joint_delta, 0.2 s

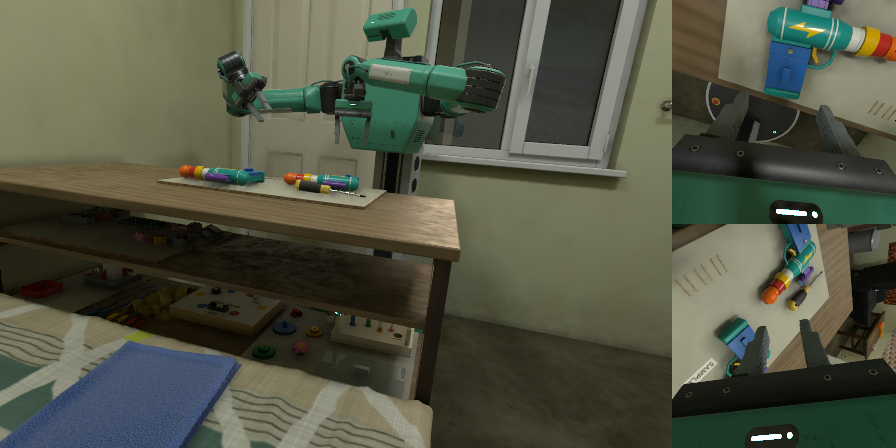R joints 74 62 -63 110 118 -72 -135, 538 -207 982, 0 71 -70, 1 70 71, 35. L joints 87 28 -80 123 93 -99 119, 422 53 918, -1 1 -100, 41 -91 -1, 78. Torso joints 527. Camera 1447 623 921, -84 -49 -23, -52 85 8

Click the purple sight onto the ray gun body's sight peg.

done
